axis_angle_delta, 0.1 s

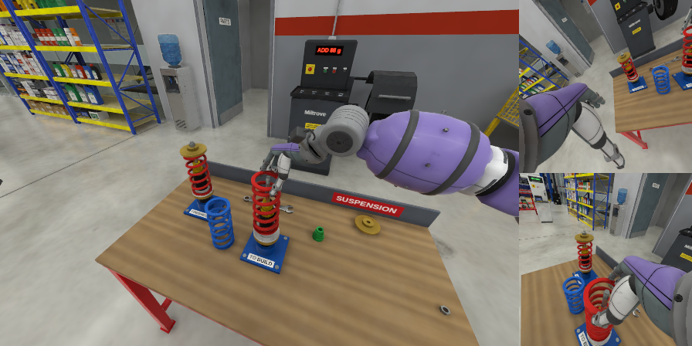R 554 -21 307, -12 42 -90, 95 30 1, 46, tips 15 7 125, 15 91 127, 6 45 62, -10 43 56. L 348 425 425, 0 0 -100, -100 0 0, 96, tips 15 12 123, 21 -106 124, 4 -106 125, -13 -107 122. Base. Head 0 36. Camera 177 0 604, 81 0 -58, 0 -100 0

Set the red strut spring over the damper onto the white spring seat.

right position: 0.0 -0.1 -1.3; rotation: 0.34 -0.78 -0.53 0.1; gripper: 3.1; thumb: 0.6 4.2 -0.9; index: 0.2 -4.0 -0.4; middle: 0.0 0.0 0.0; ring: 0.0 0.0 0.0
left position: -0.1 0.0 0.0
base: 0.0 0.0 0.0
head: 0.1 0.0
